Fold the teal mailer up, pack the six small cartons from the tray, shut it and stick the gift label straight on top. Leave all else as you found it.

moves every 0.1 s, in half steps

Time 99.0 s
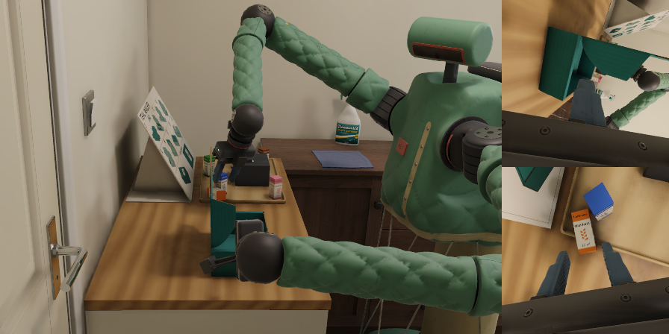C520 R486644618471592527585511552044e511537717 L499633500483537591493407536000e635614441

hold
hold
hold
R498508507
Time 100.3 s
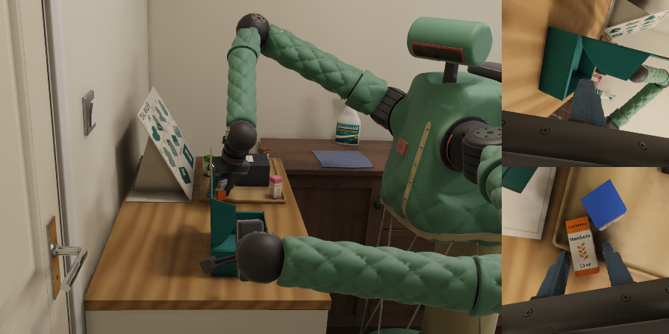C520 R482656621471592527584511552044e508544718 L499633500483537591493407536000e635614441

R501498502500500500482
hold
hold
hold
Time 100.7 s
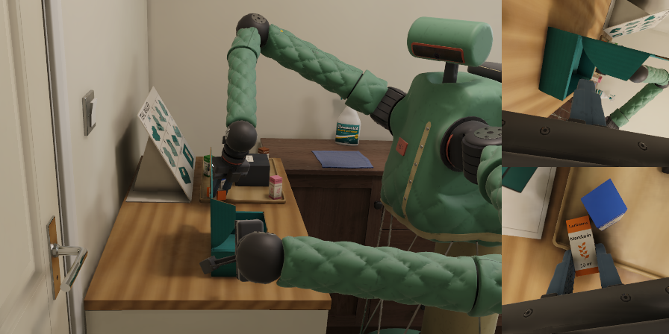C520 R482656621471592527584511552028e508545717 L499633500483537591493407536000e635614441

hold
hold
R506482498
R510462494e505484488
R514434488e512470487
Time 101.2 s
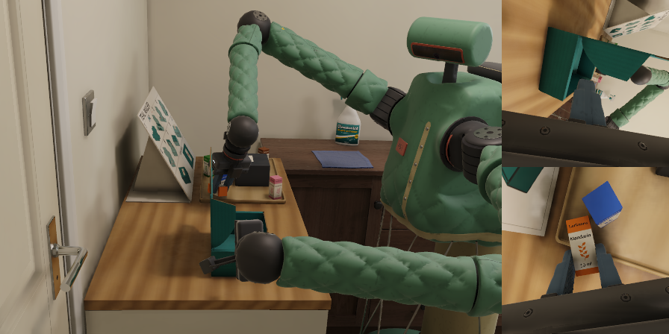C520 R483651620471592527584511552028e509542717 L499633500483537591493407536000e635614441

R517416483501496502500e517464489
R522428471501488502500e511470475
R527452454504478502500
R531476440507470502500
